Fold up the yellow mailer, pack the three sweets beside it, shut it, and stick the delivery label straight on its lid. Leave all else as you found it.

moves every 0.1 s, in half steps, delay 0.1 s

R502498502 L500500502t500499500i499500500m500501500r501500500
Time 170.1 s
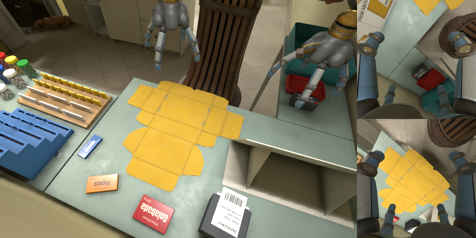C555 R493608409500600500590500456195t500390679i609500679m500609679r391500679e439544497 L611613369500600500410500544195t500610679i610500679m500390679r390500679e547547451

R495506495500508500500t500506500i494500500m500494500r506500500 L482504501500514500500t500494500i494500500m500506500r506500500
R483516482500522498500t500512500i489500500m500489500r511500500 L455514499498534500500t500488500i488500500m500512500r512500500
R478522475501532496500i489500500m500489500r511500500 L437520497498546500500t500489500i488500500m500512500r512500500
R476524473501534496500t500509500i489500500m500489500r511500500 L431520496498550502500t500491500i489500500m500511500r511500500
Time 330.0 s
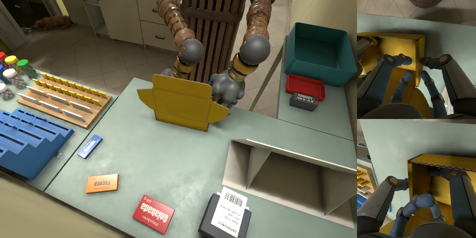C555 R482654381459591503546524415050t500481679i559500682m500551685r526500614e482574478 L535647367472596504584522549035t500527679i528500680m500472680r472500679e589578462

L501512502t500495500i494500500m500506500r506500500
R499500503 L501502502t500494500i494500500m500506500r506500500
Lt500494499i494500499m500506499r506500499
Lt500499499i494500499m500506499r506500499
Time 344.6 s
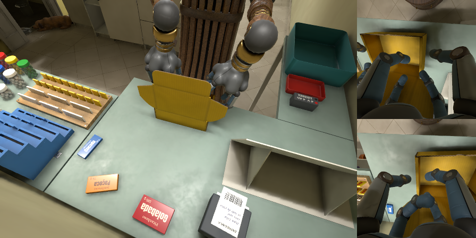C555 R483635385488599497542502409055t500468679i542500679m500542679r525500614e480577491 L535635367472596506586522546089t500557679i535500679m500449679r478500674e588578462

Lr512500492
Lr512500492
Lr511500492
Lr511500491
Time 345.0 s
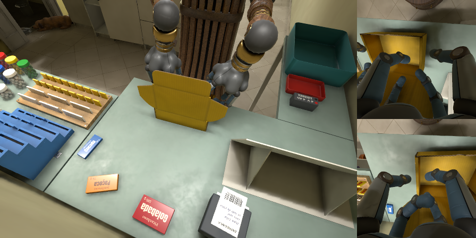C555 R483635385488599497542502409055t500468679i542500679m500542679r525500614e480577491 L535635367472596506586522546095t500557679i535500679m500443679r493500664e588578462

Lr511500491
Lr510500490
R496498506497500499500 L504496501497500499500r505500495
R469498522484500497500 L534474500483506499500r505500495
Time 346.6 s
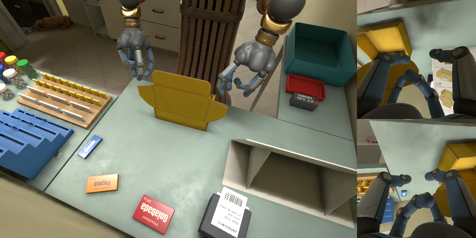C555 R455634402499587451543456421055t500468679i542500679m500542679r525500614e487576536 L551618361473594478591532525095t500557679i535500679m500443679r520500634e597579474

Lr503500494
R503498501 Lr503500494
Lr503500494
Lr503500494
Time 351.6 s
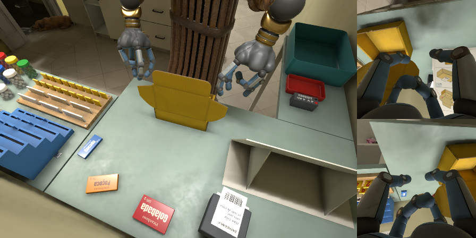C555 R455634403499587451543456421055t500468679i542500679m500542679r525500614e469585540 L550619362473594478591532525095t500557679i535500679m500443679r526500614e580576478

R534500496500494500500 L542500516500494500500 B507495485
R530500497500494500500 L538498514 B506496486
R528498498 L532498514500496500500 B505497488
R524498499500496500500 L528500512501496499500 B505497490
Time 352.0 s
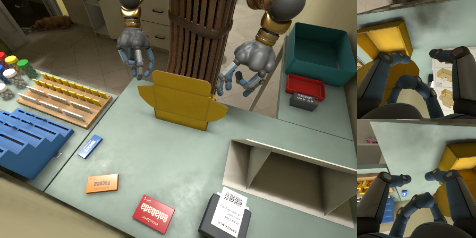C555 R455634403499587451543456421055t500468679i542500679m500542679r525500614e467585540 L550618362472594478591533525095t500557679i535500679m500443679r526500614e577574478

R518500499500496500500 L524500510500496500500 B504498492
R513500499 L518498507 B503498494
R510498499499498499500 L513498504499498499500 B502499496
R507498501 L507498504 B502499497
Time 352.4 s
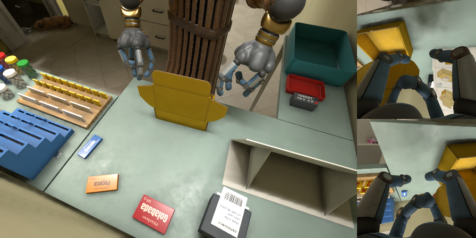C555 R455634403499587451543457421055t500468679i542500679m500542679r525500614e466585540 L550618362472594478591533525095t500557679i535500679m500443679r526500614e575573479

hold
hold
hold
E509500
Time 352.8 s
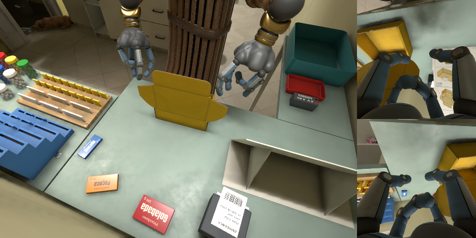C555 R455634403499587451543456421055t500468679i542500679m500542679r525500614e465585540 L550618361473594478591532525095t500557679i535500679m500443679r526500614e575572479

E533500
E566500
E596500
E613500
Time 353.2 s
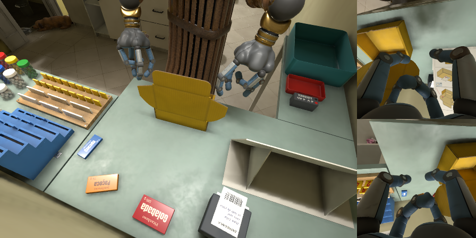C555 R455634403499587451543456421055t500468679i542500679m500542679r525500614e465585540 L550618362473594478591532525095t500557679i535500679m500443679r526500614e575572479

E610500
E589500
E555500
hold
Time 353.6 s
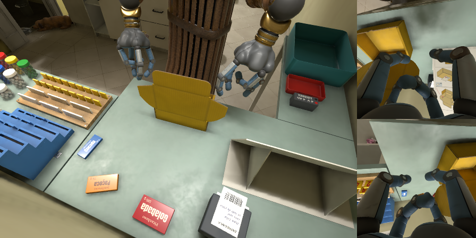C555 R455634403499587451543456421055t500468679i542500679m500542679r525500614e465585540 L550618361473594478591532525095t500557679i535500679m500443679r526500614e575572479

hold
hold
hold
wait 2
L504470469499506496500
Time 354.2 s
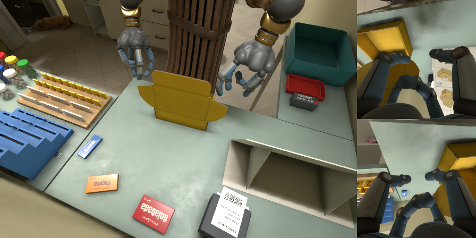C555 R455634403499587451543456421055t500468679i542500679m500542679r525500614e465585540 L550618361473594478591532525095t500557679i535500679m500443679r526500614e575572479

L505444433497514494500
L487444415497518492500
L463458416497518490500
L437474424497518490500
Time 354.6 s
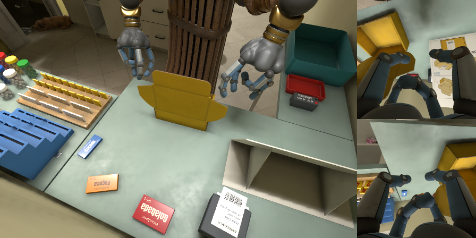C555 R455634403499587451543456421055t500468679i542500679m500542679r525500614e466585540 L550610350474594479594530517095t500557679i535500679m500443679r526500614e571579462

L422486432497516490500
L415498437495516491500
L413506441495514491500
L414514445495514491500
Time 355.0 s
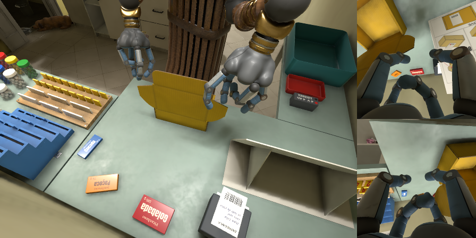C555 R455634403499587451543456421055t500468679i542500679m500542679r525500614e466585540 L535607334478595480597524503095t500557679i535500679m500443679r525500614e557585441

L414520445497514492500
L416524443497514492500
L418526442497514492500
L419528440497516490500
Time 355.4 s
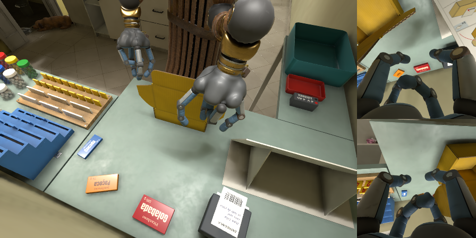C555 R455634403499587451543456421055t500468679i542500679m500542679r525500614e466585540 L517612321481596481598518492095t500557679i535500679m500443679r525500614e539587429

L425530437497516490500
L431532435499514490500
L436534430499514490500
L439534423499516490500
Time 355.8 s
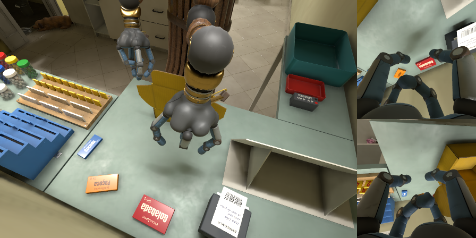C555 R455634403499587451543456421055t500468679i542500679m500542679r525500614e466585540 L501619307485597483597512481095t500557679i535500679m500443679r525500614e518584417

L445536421501516490500
L451536418501516490500
L455536417501516490500e441450421
L458536415501516490500
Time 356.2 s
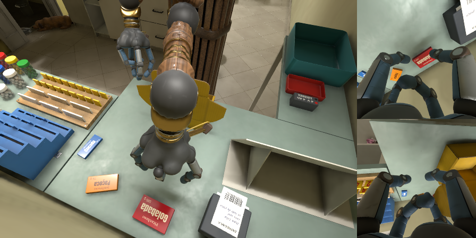C555 R455634403499587451543456421055t500468679i542500679m500542679r525500614e466585540 L489627290490599487595505469095t500557679i535500679m500443679r525500614e503576402

L461534420501516490500
L477518451
L494502485
L502498502496500501500
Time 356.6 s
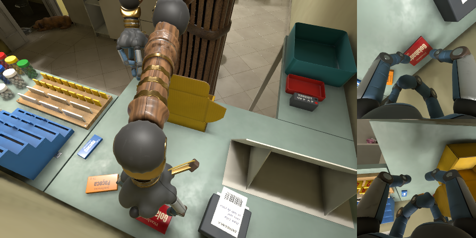C555 R455634402499587451543456421055t500468679i542500679m500542679r525500614e466585541 L481635274495599490591501459095t500557679i535500679m500443679r525500614e495565385

hold
L501498504t500511501i497500501m500492501
Lt500512501
Lt500512501i495500499m500492501
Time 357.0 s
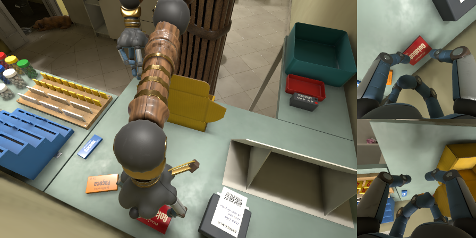C555 R455634403499587451543456421055t500468679i542500679m500542679r525500614e466585541 L481634274495599489591500459098t500559679i535500679m500442679r525500614e495565386

Lt500510500i493500498m500493501
Lt500509499i493500498m500493500
Li494500499
Li494500498m500495499
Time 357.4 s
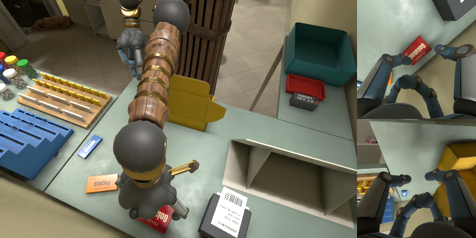C555 R455634403499587451543456421055t500468679i542500679m500542679r525500614e466585541 L481635273495599489591500459123t500574680i528500678m500432680r525500614e495565386

Li494500498m500495499
Li494500498m500495499
Li494500498m500495500
Li494500498m500497500
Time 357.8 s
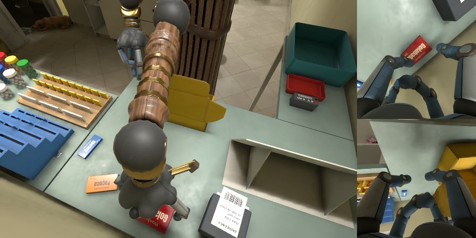C555 R455634403499587451543456421055t500468679i542500679m500542679r525500614e466585541 L481635274495599489591500459132t500577679i521500676m500426679r525500614e495565386

Li494500498
Li494500498
Li494500498
Li494500497
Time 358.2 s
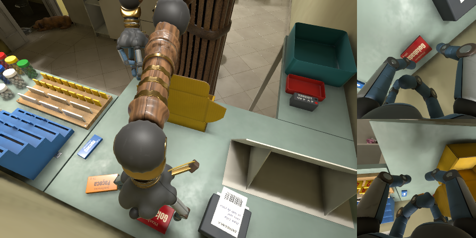C555 R455634403499587451543456421055t500468679i542500679m500542679r525500614e466585541 L481635274495599489591500459134t500577679i514500674m500423679r525500614e495565386

L498498502i494500497
Li494500497
Li495500498
Li495500497
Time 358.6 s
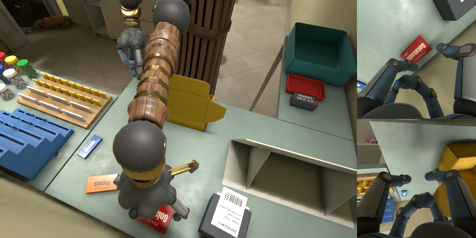C555 R455634403499587451543456421055t500468679i542500679m500542679r525500614e466585541 L481635273495599489591500459134t500577679i508500671m500423679r525500614e495565386

Li495500497
Li495500497
L498520502i495500498
L496562499500502500500i495500498
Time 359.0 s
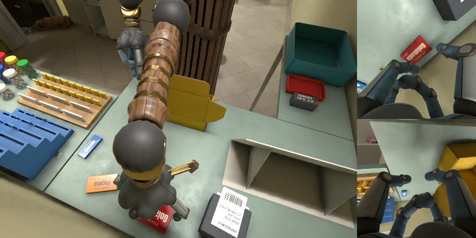C555 R455634403499587451543456421055t500468679i542500679m500542679r525500614e466585541 L481635273495599489591500459134t500577679i502500668m500423679r525500614e495565386

L495590495i495500497
L495596493500502500500i495500497
L495580495i495500496
L497556496i495500497
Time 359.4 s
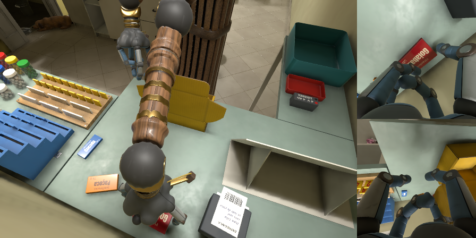C555 R455634403499587451543456421055t500468679i542500679m500542679r525500614e466585541 L480652272495599490591500458134t500577679i496500665m500423679r525500614e497564381

L500530498i495500497
L498510502
Li498500498
L500496502498500500500
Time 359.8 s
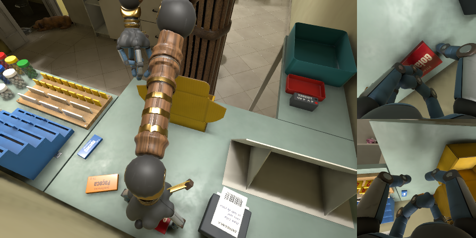C555 R455634403499587451543456421055t500468679i542500679m500542679r525500614e466585541 L479661271495599490591500458134t500577679i491500662m500423679r525500614e499562378

Li499500499
Lt500488500m500508500
Lt500497503m500503502
Lt500496503m500503502
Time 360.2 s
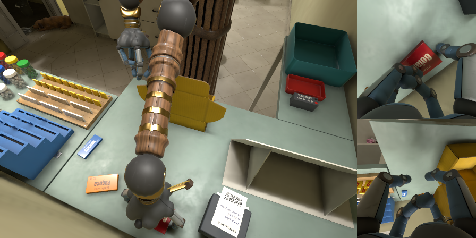C555 R455634403499587451543456421055t500468679i542500679m500542679r525500614e466585541 L479661271495599489591500458132t500575679i491500661m500424679r525500614e499562378

Lt500496503m500503502
Lt500496502m500503501
Lt500496502m500503501
Lt500496502m500503501
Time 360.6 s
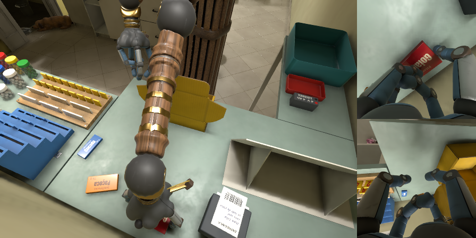C555 R455634403499587451543456421055t500468679i542500679m500542679r525500614e466585541 L479661271495599489591500458120t500568683i491500661m500429681r525500614e499562379

Lt500495502
Lt500495502m500503502
Lt500494501m500503501
Lt500494501m500503501
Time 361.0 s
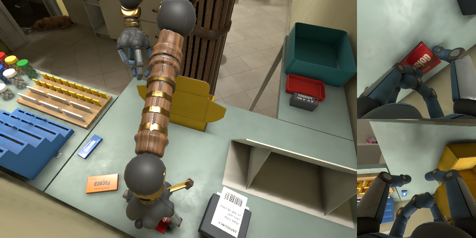C555 R455634403499587451543456421055t500468679i542500679m500542679r525500614e466585541 L479660271495599489591500458115t500566685i491500661m500431683r525500614e499562379

Lt500494501m499503501
Lt500494501
Lt500488499m499508499
Lt500494501
Lt500494501
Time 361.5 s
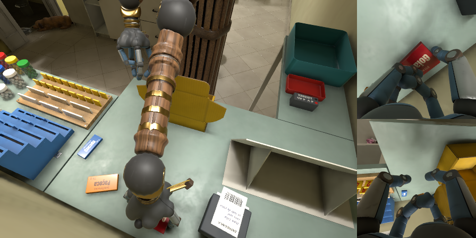C555 R455634403499587451543456421055t500468679i542500679m500542679r525500614e466585541 L479660271496599488591499458111t500563687i491500661m500432684r525500614e499562379

hold
Lm500507500
Lt500494500
hold
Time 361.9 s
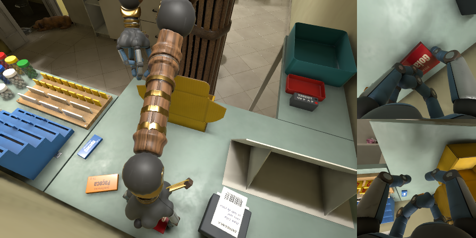C555 R455634403499587451543456421055t500468679i542500679m500542679r525500614e466585541 L479660271496599488591498458110t500563688i491500661m500433683r525500614e498562379

hold
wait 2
L501500504
L501494506t500494500e494498499
L501480506m500508499
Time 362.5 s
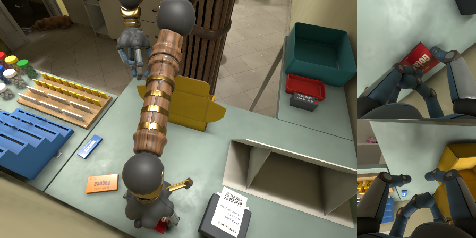C555 R455634403499587451543456421055t500468679i542500679m500542679r525500614e466585541 L479660271496599488591499458110t500562688i491500661m500433684r525500614e498562379

L501464508
L503442510t500494500
L504422512
L504410512
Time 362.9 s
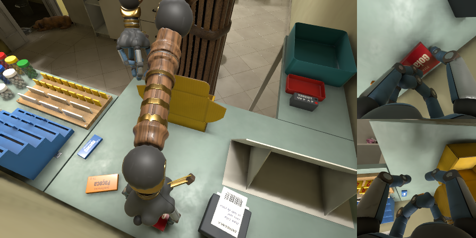C555 R455634403499587451543456421055t500468679i542500679m500542679r525500614e466585541 L480651272495599489591500457109t500562688i491500661m500433684r525500614e497564383

L504414512
L503444508t500494501
hold
hold
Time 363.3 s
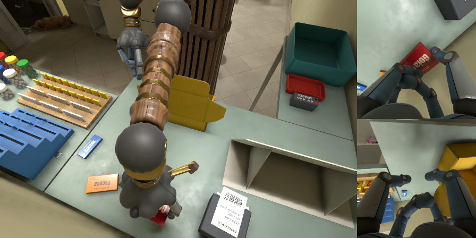C555 R455634403499587451543456421055t500468679i542500679m500542679r525500614e466585541 L481637274495599489591500458109t500562689i491500661m500433684r525500614e496566386

hold
hold
hold
L515468534498496500500e500516532
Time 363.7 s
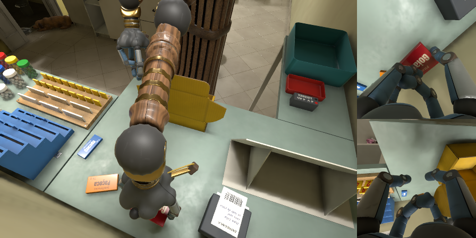C555 R455634403499587451543456421055t500468679i542500679m500542679r525500614e466585541 L481637274495599489591500458109t500562690i491500661m500433684r525500614e496566386

L531440567496490501500e511538565
L542428577494488503500e524544572
L544428575496488503500
L548428570496488503500
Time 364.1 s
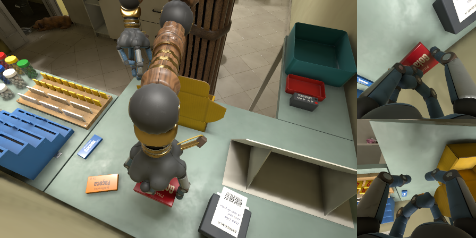C555 R455634403499587451543456421055t500468679i542500679m500542679r525500614e466585541 L487625286494599485593500464109t500561690i491500661m500433684r525500614e499573398

L551430564494490503500
L557432563495490505500
L561434565493488505500
L565436564491488505500
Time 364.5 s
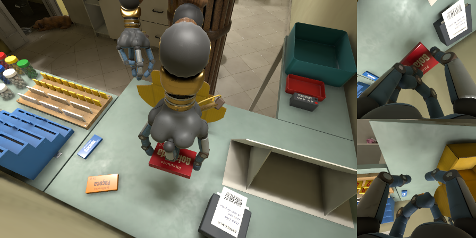C555 R455634403499587451543456421055t500468679i542500679m500542679r525500614e466585541 L499610299493597479596501472109t500561690i491500661m500433684r525500614e509580410

L567440564491490505500
L571444563491490507500
L575450565491488507500
L579458566489488508500
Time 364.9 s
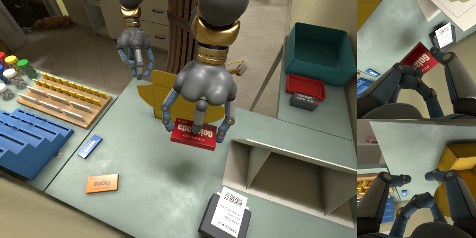C555 R455634403499587451543456421055t500468679i542500679m500542679r525500614e466585541 L513598312491595470598503480109t500561690i491500661m500433684r525500614e524585421

L579464566487490510500
L577472566489490510500
L575480567491490509500
L569490565491490509500
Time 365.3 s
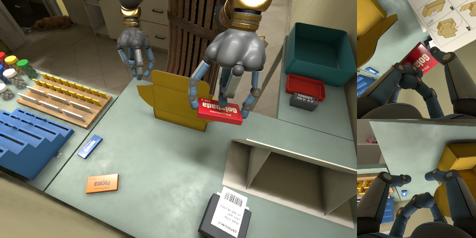C555 R455634403499587451543456421055t500468679i542500679m500542679r525500614e466585540 L530591326488591460599507487109t500561690i491500661m500433684r525500614e549587435

L563498566491490509500
L558508571493490509500
L552518576495490509500
L545528579497490508500
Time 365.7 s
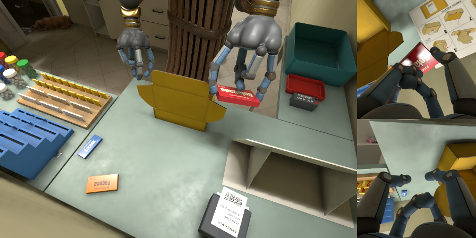C555 R455634403499587451543456421055t500468679i542500679m500542679r525500614e466585540 L543592340486588454599513495109t500561690i491500661m500433684r525500614e571580458

L527542581501490506500
L509556582505488505500
L484564577510488503500
L465568569514490500500
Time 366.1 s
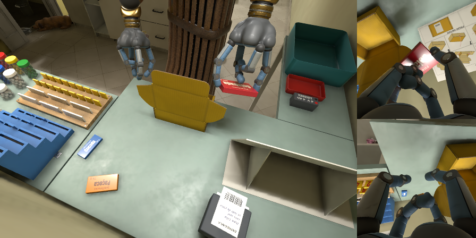C555 R455634403499587451543456421055t500468679i542500679m500542679r525500614e466585540 L548602357487588454598517504109t500562690i491500661m500433684r525500614e581567485

L447566557518492498500e508488513
L436564549520492495500e502506488
L427560542521494493500e484524472
L420558537521494493500e470536460
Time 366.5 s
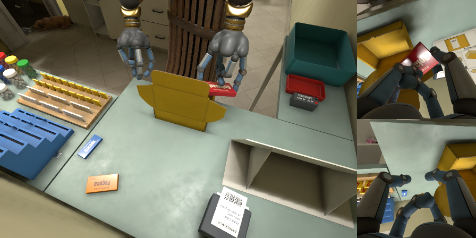C555 R455634403499587451543456421055t500468679i542500679m500542679r525500614e465585540 L536617369492593465598513513109t500562690i491500661m500433684r525500614e581564490

L415554531521494493500
L413552528523494491500
L411550526523496491500
L414546523521496491500
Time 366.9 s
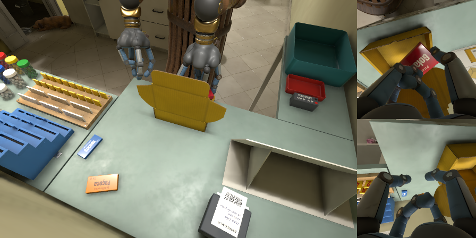C555 R455634403499587451543456421055t500468679i542500679m500542679r525500614e465585540 L518630376499598480598504519109t500562690i491500661m500433684r525500614e574572480

L447526513514498496500
hold
L501496504
L503496504500500500500
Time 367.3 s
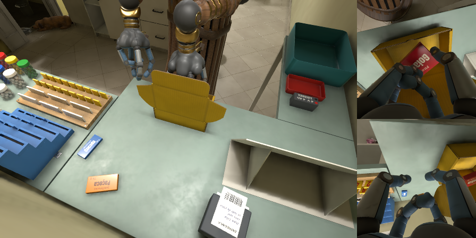C555 R455634403499587451543456421055t500468679i542500679m500542679r525500614e465585540 L508635378502599488598500520109t500561690i491500661m500433684r525500614e567578471

L502498502
hold
L500498502
hold
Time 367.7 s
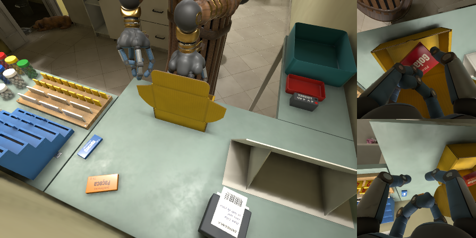C555 R455634403499587451543456421055t500468679i542500679m500542679r525500614e466585540 L509635378503599488598500520109t500561690i491500661m500433684r525500614e567578471

L500510500
L497536492500502500500
L496552486
L496556486500502500500
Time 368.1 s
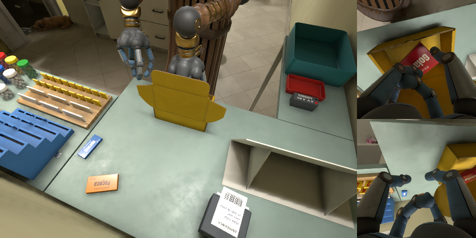C555 R455634403499587451543456421055t500468679i542500679m500542679r525500614e465585540 L508641377503599488598500519109t500561690i491500661m500433684r525500614e567578470

L497560490498502502500
L497566496498502502500
L498558502
L499538504
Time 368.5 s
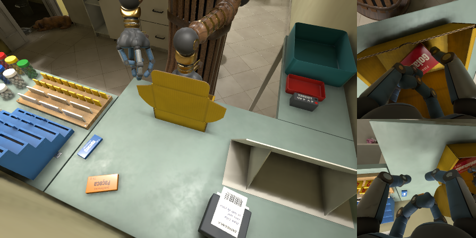C555 R455634403499587451543456421055t500468679i542500679m500542679r525500614e465585540 L508655375502599488598500518109t500561690i491500661m500433684r525500614e566579468

L501518504
hold
L500502502
hold
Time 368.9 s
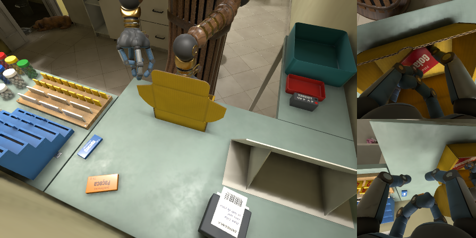C555 R455634403499587451543456421055t500468679i542500679m500542679r525500614e465585540 L507658375502599488598500518109t500561690i491500661m500432684r525500614e565579468

hold
Lt500504499m500492500
Lm500495500
Lm500497499
L503500504t500504499m500497499
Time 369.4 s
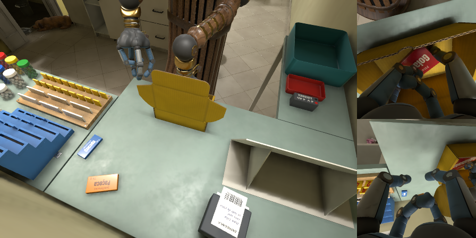C555 R455634403499587451543456421055t500468679i542500679m500542679r525500614e465585540 L507659375503599488598500518115t500563689i491500661m500429684r525500614e565579468

Lt500504499m500497499
Lt500504499m500496499
Lt500504499m500497499
Lt500504498
